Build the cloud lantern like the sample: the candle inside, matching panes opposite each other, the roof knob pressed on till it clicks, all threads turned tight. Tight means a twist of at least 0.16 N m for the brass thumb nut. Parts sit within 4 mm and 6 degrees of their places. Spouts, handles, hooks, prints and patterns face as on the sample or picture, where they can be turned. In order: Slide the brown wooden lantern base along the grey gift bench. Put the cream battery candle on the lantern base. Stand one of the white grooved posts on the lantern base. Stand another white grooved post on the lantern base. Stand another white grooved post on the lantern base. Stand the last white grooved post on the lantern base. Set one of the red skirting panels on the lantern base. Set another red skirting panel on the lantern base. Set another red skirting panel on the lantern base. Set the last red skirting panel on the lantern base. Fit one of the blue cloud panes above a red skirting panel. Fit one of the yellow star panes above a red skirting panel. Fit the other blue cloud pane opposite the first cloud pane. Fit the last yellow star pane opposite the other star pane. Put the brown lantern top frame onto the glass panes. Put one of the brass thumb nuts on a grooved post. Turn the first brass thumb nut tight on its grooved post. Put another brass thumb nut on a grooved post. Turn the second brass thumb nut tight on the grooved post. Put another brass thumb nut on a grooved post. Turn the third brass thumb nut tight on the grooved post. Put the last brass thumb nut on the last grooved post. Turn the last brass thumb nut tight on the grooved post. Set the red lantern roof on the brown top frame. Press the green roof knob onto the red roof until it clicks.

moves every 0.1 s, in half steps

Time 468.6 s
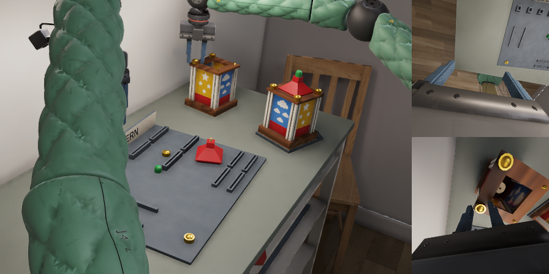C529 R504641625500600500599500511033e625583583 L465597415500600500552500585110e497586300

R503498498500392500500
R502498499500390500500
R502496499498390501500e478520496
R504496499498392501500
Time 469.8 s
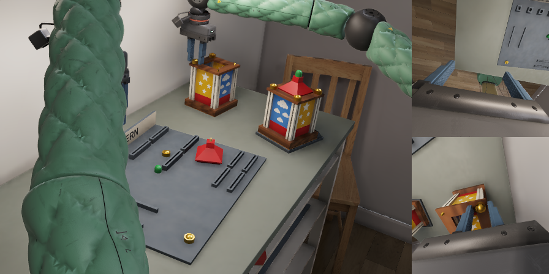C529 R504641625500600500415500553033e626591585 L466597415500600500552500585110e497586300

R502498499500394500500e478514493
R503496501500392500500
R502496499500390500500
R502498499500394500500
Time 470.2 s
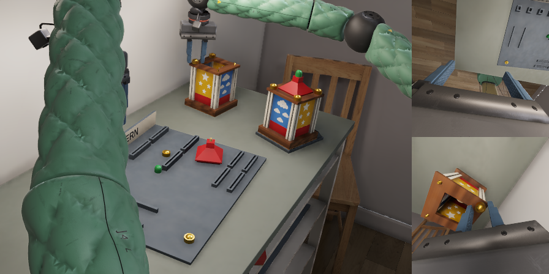C529 R504641625500600500403500474033e626593586 L466597415500600500552500585110e497585300

R502498499500392500500
R504498499500392500500e478512493
R504498499500400500500
R502494499500438500500
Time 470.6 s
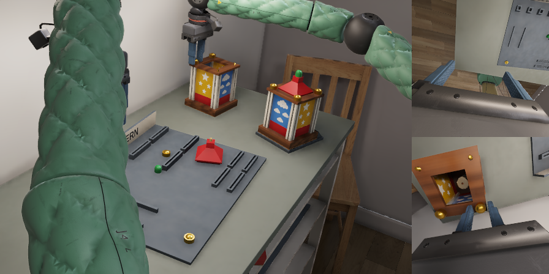C529 R504641625500600500447500415033e626594586 L466597415500600500552500585110e497586300

R502496499500478500500
hold
hold
R504498499500546500484
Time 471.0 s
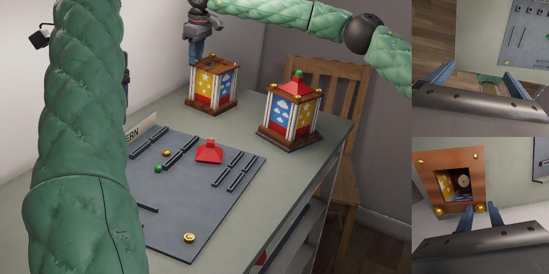C529 R504641625500600500447500415033e625594586 L465597415500600500552500585110e497585300

R504498499500592500500
R502498499500608500500e478498489
R502498499500610500500
R502498499500606500500
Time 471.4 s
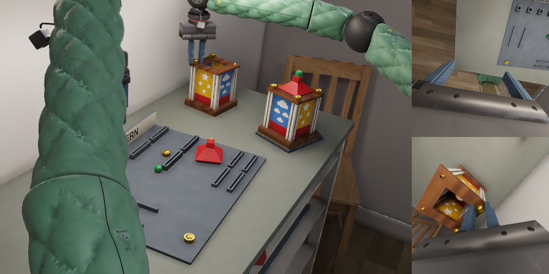C529 R504641625500600500402500479022e625593586 L466597415500600500552500585110e497585300

R502498499500608500494
R503498501501608502500
R504498499501608502500e480498492
R504498499501608502500
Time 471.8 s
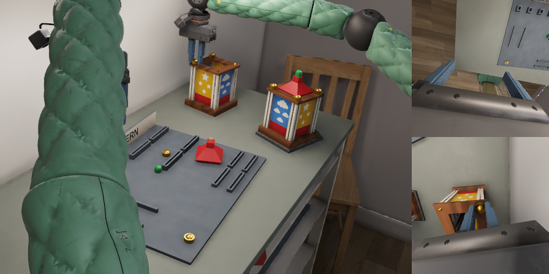C529 R504641624500600500418500557022e625591585 L466597415500600500552500585110e497585300

R503498501500608500500
R503498501500610500500
R503498501500608500500e478498489
R504498499500608500500
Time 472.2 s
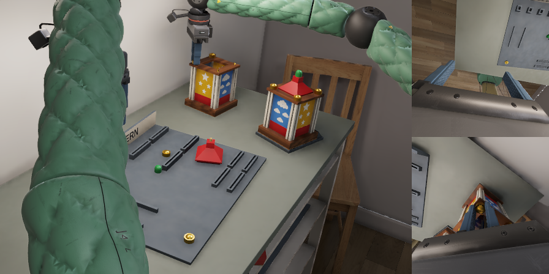C529 R504641625500600499487501599022e625589585 L465597415500600500552500585110e497585300

R504498499500610500500
R502498499500608500500
R502498499500608500500e475496488
R503498501500610500500
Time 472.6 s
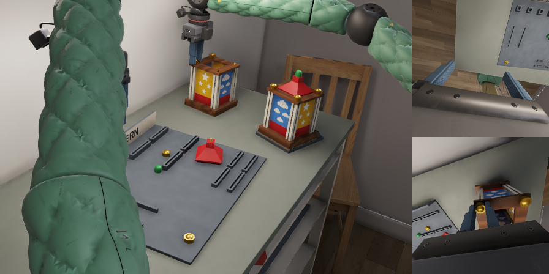C529 R504641625500600500564501577022e625587584 L466597415500600500552500585110e497585300

R504498499500610500500
R503500498500608500500
R502500499500608500500e472498487
R502500499499608498500
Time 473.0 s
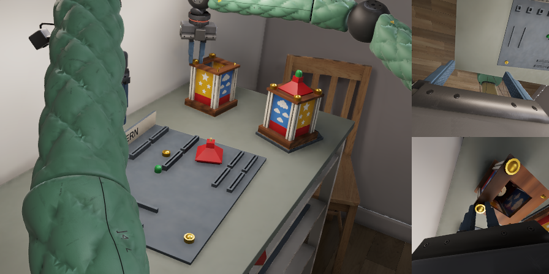C529 R504641625499600500600501505022e625584583 L466597415500600500552500585110e497585300

R502500499499610498500
R503500498500606500500
R504500499500610500500e475496488
R504500499500610500500
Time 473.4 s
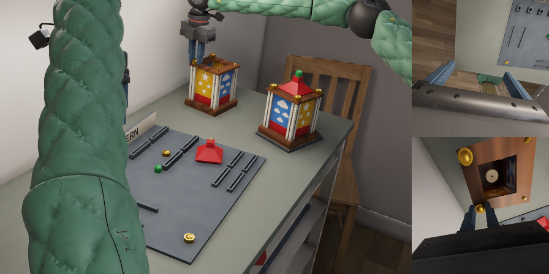C529 R504641625500600500572500431022e625581582 L466597415500600500552500585110e497585300

R503500501500608500500
R503500501498610501500
R503500501498600501500
R502500499500562500500
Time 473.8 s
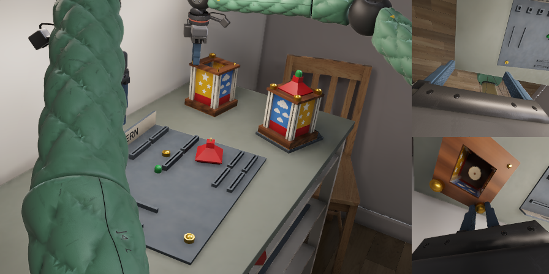C529 R504641625500600500506500400022e624579581 L465597415500600500552500585110e497585300

R502500499500524500500e473504489
hold
hold
R504498499500500500500
hold
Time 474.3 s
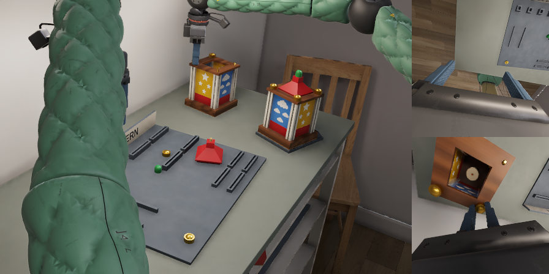C529 R504641625500600500500500400022e624577580 L465597415500600500552500585110e497585300

hold
hold
R504498499500500500500
hold
hold
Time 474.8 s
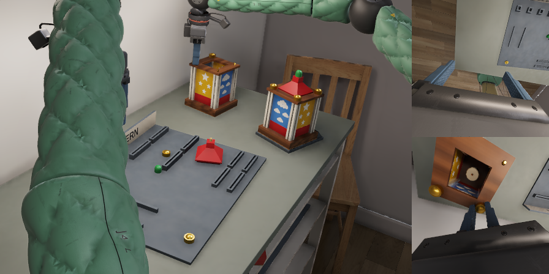C529 R504641625500600500500500400022e624577581 L465597415500600500552500585110e497585300

hold
R502498499500492500511
R502498499500454500500e477542506
R502498499499416498500
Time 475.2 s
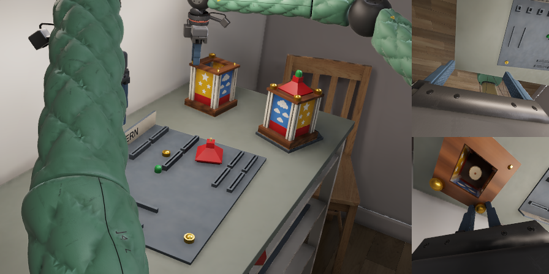C529 R504641624500600500524500403033e625580581 L465597415500600500552500585110e497585300

R504498502500398500500
R504496499500394500500
R504498499500392500500
R502496499500392500500
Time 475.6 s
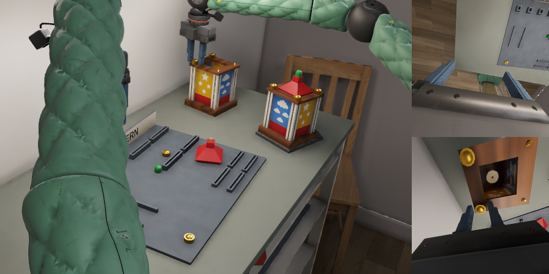C529 R504641625500600500587500450033e625584583 L466597415500600500552500585110e497585300

R502498499500390500500
R502498499500392500500e479520495
R503498498501394502500
R504496499501392502500
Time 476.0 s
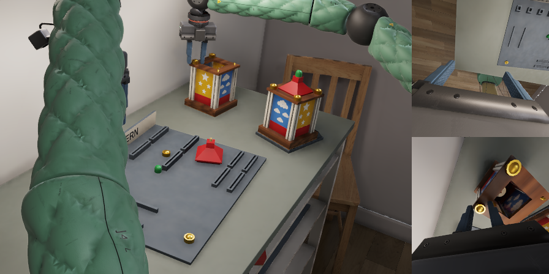C529 R504641624500600500596500529033e626587584 L465597415500600500552500585110e497585300

R503496501500392500500
R503498501500390500500e475520495
R502498499500392500500
R504496499500392500500
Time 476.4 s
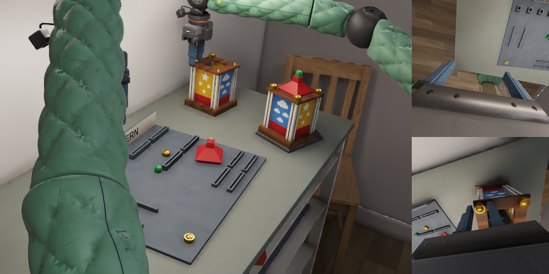C529 R504641625500600500544500590033e626589585 L465597415500600500552500585110e497585300

R504496499500390500500
R503498501500390500500e478516493
R502498499500390500500
R502496499500394500500
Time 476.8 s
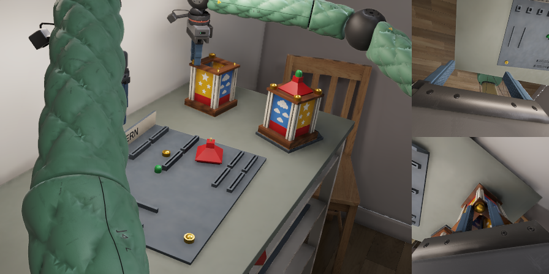C529 R504641625500600500463500593033e626591585 L466597415500600500552500585110e497585300

R503498498500392500500
R503496501500392500500
R503496501500392500500e476512492
R503498498500390500500
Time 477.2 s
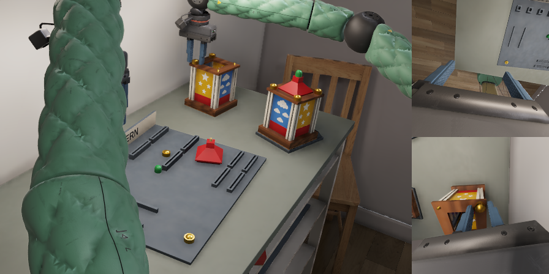C529 R504641625500600500407500536033e626593586 L465597415500600500552500585110e497585300

R503496498500392500500
R502498499500394500500
R502498499500392500500
R502496499500390500500e477512491
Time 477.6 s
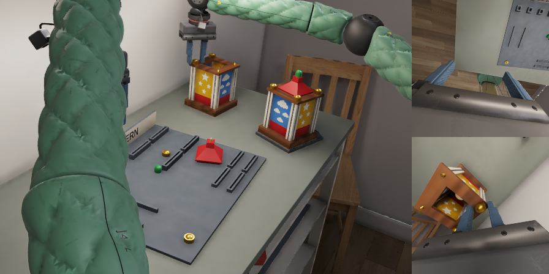C529 R504641625500600500410500456033e626595586 L465597415500600500552500585110e497585300

R503496501500392500500
R503496498500398500500
R503498498500432500500
R503498501500476500500
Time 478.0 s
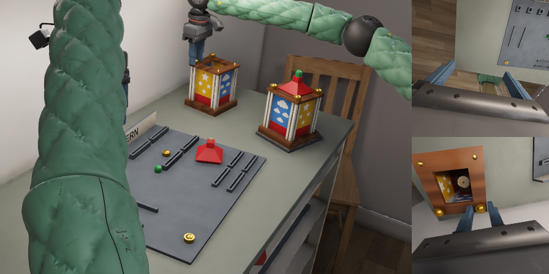C529 R504641625500600500451500413033e626596587 L466597415500600500552500585110e497585300

hold
hold
R502498499500546500485
R502498499500592500500e476500490
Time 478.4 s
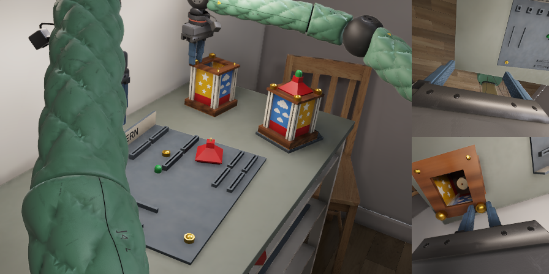C529 R504641625500600500432500427022e625596586 L466597415500600500552500585110e497585300

R503498498500610500500
R503498498500608500500
R503498501500610500500
R503498501500612500494e478498489
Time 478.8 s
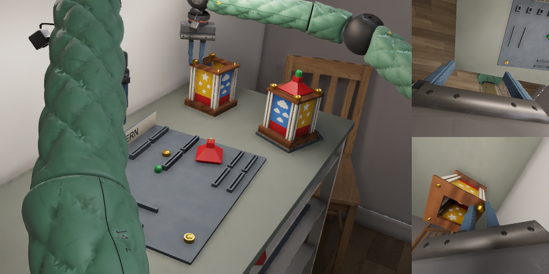C529 R504641625500600500400500501022e625595586 L466597415500600500552500585110e497585300

R503498501500610500500
R502498499501610502500
R503498498501608502500
R504498499501610502500
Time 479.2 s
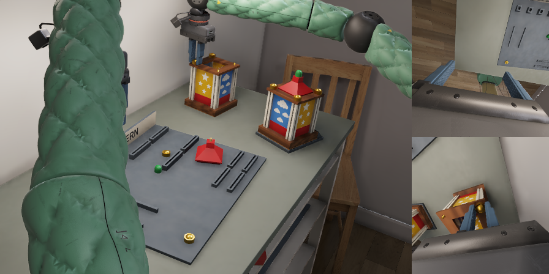C529 R504641625500600500441500581022e625593586 L465597415500600500552500585110e497585300

R504498499500612500500e479498490
R503496498500500500500
hold
hold
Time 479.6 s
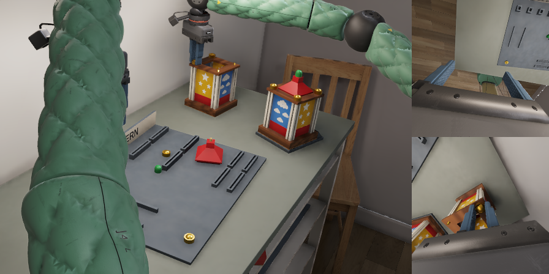C529 R504641624500600500441500581021e626592586 L465597415500600500552500585110e497585300

hold
hold
R503496501500502500490
R503498501500508500500
R504500499500516500500
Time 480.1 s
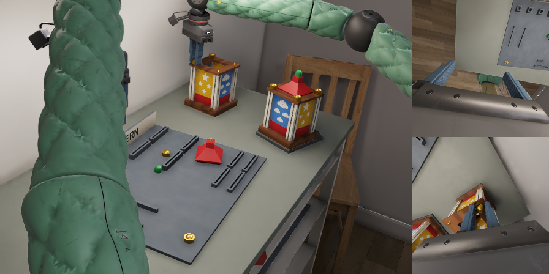C529 R504641624500600500444500583021e625592586 L466597415500600500552500585110e497585300

R504502499500522500500
R503504501500520500500
R503504501500512500500
R503504501500506500500
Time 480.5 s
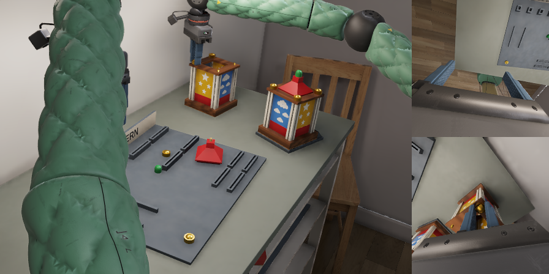C529 R504641624500600500454500589021e625592586 L466597414500600500552500585110e497585300

hold
hold
R503504501500522500500
R503504501500540500500
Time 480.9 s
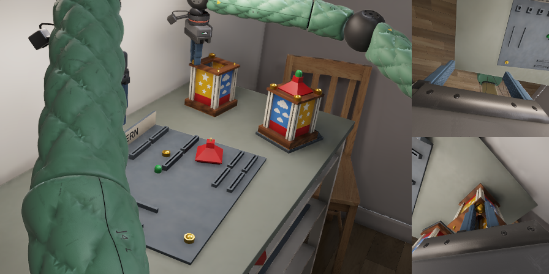C529 R504641624500600500464500593021e625592585 L465597415500600500552500585110e497585300

R503504501500530500500
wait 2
R503500501
R503498501500502500513
R504496499
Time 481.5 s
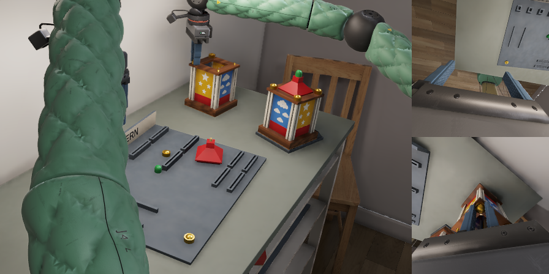C529 R504641624501600500472500596021e625592585 L465597415500600500552500585110e497585300

hold
hold
hold
hold
hold
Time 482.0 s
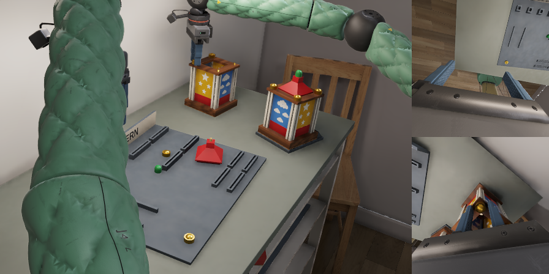C529 R504641624501600500472500596034e625592585 L466597415500600500552500585110e497585300

R502488499
R502476499
R502456492501502502500
R500438483501504502505
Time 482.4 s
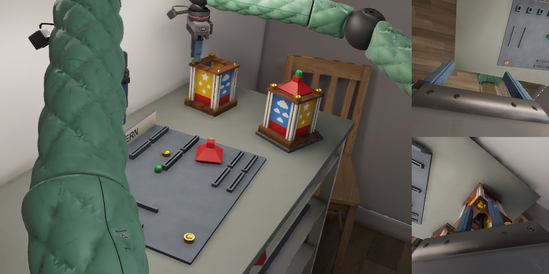C529 R504637624500600500473500596034e625590585 L465597415500600500552500585110e497585300

R497432463500506500500
R494438444500508500500
R489456423500510500500
R486482408500510500500
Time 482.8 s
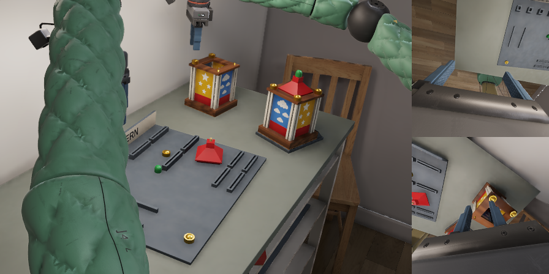C529 R502624613500600500479500598039e626584583 L466597415500600500552500585110e497585300

R484502402500508500500e478496489
R486516401497508499500e476500490
R487526405497510499500
R485534404500510500500
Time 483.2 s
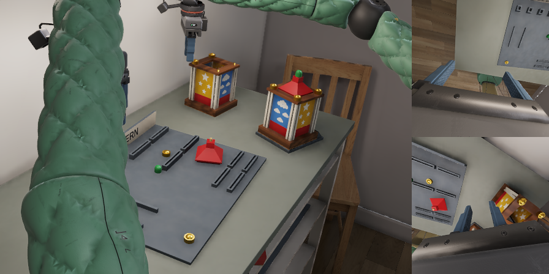C529 R498628591500600500486500599039e625582583 L465597415500600500552500585110e497585300

R486538408500510500500
R487540410498510501500
R488544411498510501500e466514489
R488548411500508500500e462516487
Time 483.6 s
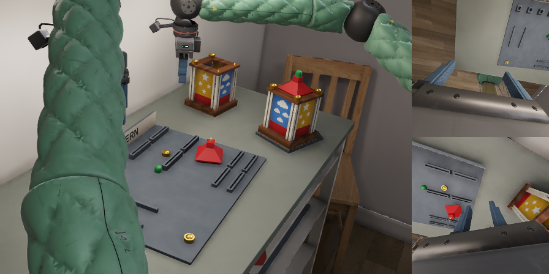C529 R494637571500600500493500600039e622584582 L465597415500600500552500585110e497585300

R487550412500508500500e458518485
R489552416498510501500e457522486
R488556419498510501500e456522484
R489560420498510501500
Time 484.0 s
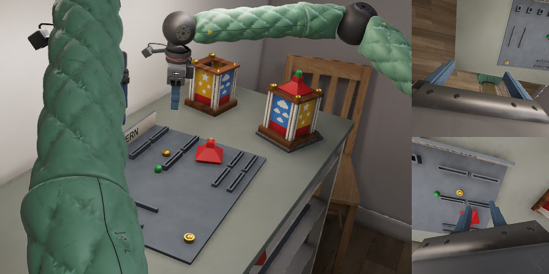C529 R491649552500600500500500600039e615586579 L465597414500600500552500585110e497585300

R490564427500510500500
R492570435500508500500
R494568448498506501500
R498558468498506501500
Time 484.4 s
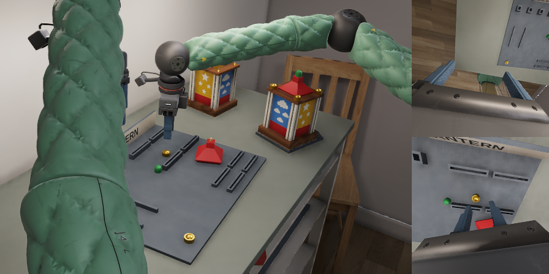C529 R489664538500600500507500600039e609591577 L465597414500600500552500585110e497585300

R502542484
R501524494500502500500
R502508499
hold
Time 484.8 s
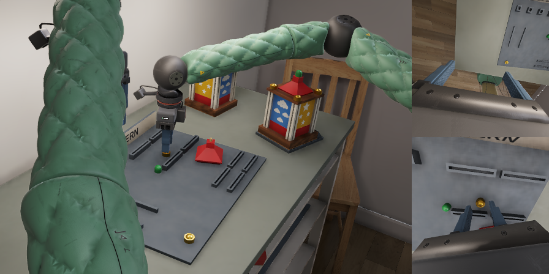C529 R488671536500600500509500600039e607595577 L465597415500600500552500585110e497585300

hold
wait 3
R504498502
hold
hold
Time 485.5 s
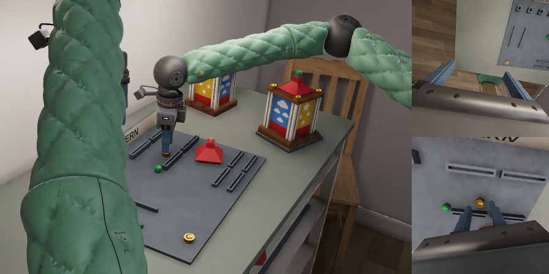C529 R488671536500600500509500600039e607595577 L465597415500600500552500585110e497585300

hold
R501502502
R501508502
R503516501
R503520501
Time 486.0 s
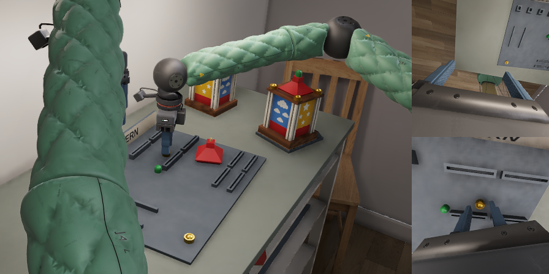C529 R488674536500600500509500600039e607596577 L465597415500600500552500585110e497585300

R503518501
R503512501
Re486508493
hold
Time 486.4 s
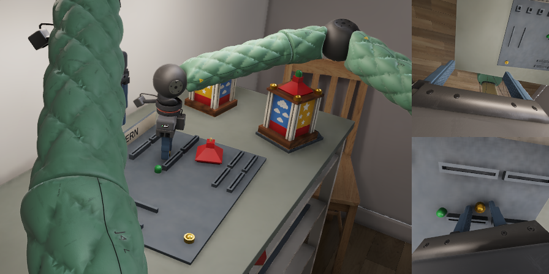C529 R488677536500600500509500600039e606597577 L465597415500600500552500585110e497585300

hold
R503498501500500500478
hold
hold
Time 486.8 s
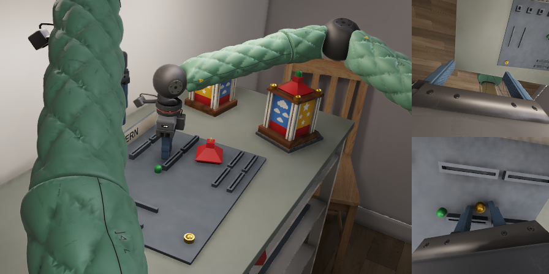C529 R488677536500600500509500600026e606597577 L465597415500600500552500585110e497585300

hold
hold
hold
R503496501501500502495
hold
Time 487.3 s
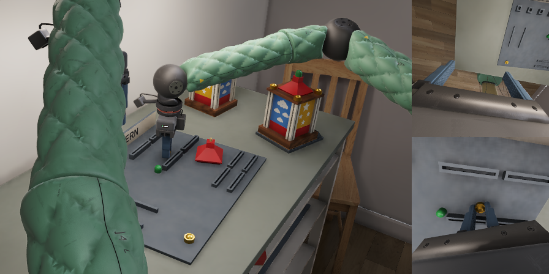C529 R488677536500600501509499600021e606597577 L465597415500600500552500585110e497585300

hold
R502486499
R503474501498498501500
R505460504500492500500
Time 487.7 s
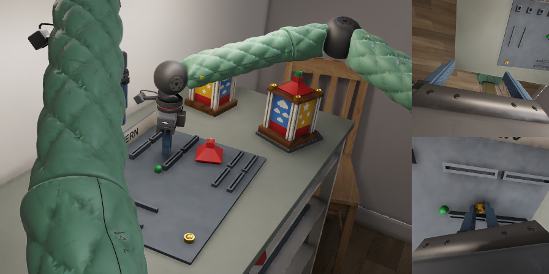C529 R488674536500600500507500600021e607596577 L465597415500600500552500585110e497585300

R507450507500484500500
R510444515500476500500
R513446523500468500500
R517450529499464498500
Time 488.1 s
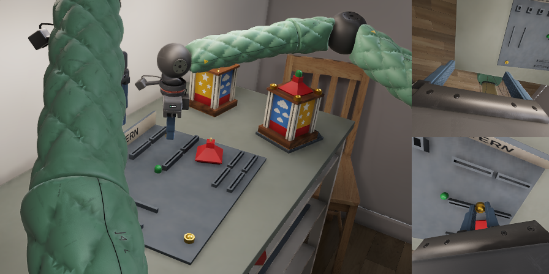C529 R490663540500600500487500599021e610592578 L465597414500600500552500585110e497585300

R521452534500462500500e513492505
R522456536500462500500e516492506
R523460538500464500500
R524462542500464500500
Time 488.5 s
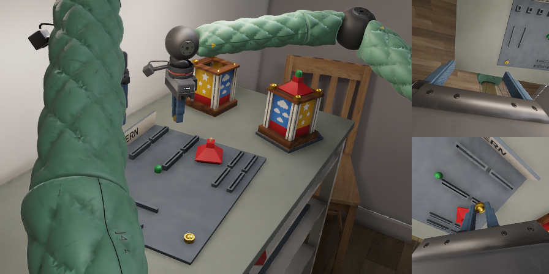C529 R495654548500600500459500591021e617590581 L465597415500600500552500585110e497585300

R524464542500464500500
R525466544500462500500
R526468545500462500500
R526468545500462500500
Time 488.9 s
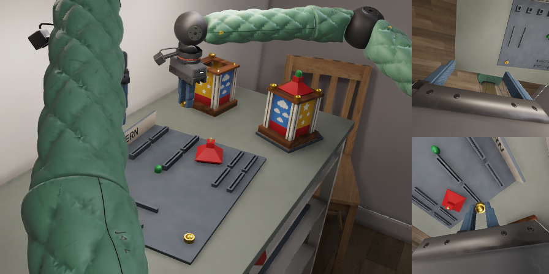C529 R499647557500600500435500576021e623589584 L465597415500600500552500585110e497585300

R527470544500464500500
R527472544500464500500
R527472547500462500500e513500505
R527472547500462500500
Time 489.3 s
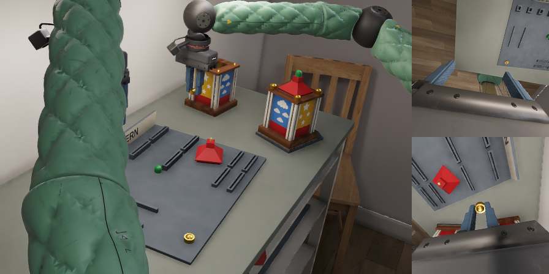C529 R505641567500600500416500555021e630589586 L465597415500600500552500585110e497585300

R527472547500464500500
R527474547500464500500
R527474547502462499500
R527476547500462500500
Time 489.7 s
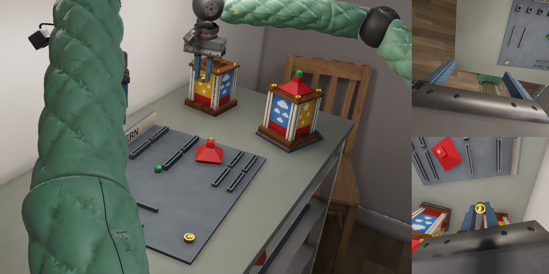C529 R510636578500600500404500529021e636589589 L465597415500600500552500585110e497585300

R527476547500464500500
R528478549500464500500
R528478549501462502500e509502503
R528478549500462500500
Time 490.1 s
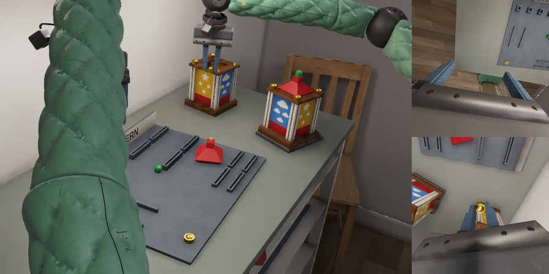C529 R516631590500600500400500497021e643590591 L466597415500600500552500585110e497586300

R528478549500464500500
R527480547500464500500
R527482547500462500500
R529482550502462499500
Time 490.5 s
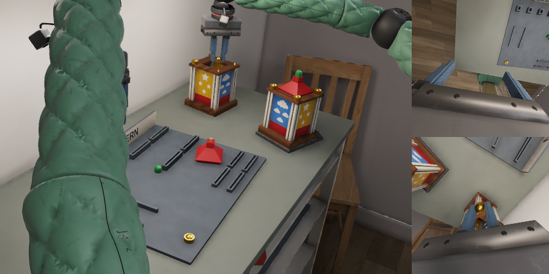C529 R521628599500600500404500472021e647590592 L466597415500600500552500585110e497586300

R528482549502464499500
R527484547500464500500e503502501
R528484549500464500500
R529484550501462502500
